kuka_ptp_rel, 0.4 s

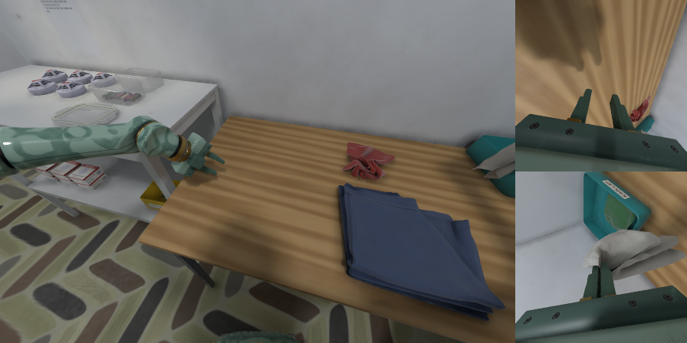R joints 86 84 -53 79 -160 83 123, 530 -749 1065, 47 -67 -57, -21 54 -81, 2. L joints 107 47 -108 102 -98 42 80, 589 133 861, 33 -53 -78, 51 -60 62, 34. Torso joints 220. Base. Head 0 47. Camera 199 0 1253, 68 0 -73, 0 -100 0

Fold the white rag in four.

R: PTP_REL {A1 -0.59, A2 -0.39, A3 0.43, A4 -3.01, A5 -1.15, A6 -1.75, A7 3.55}
R: GRIP(0.0)
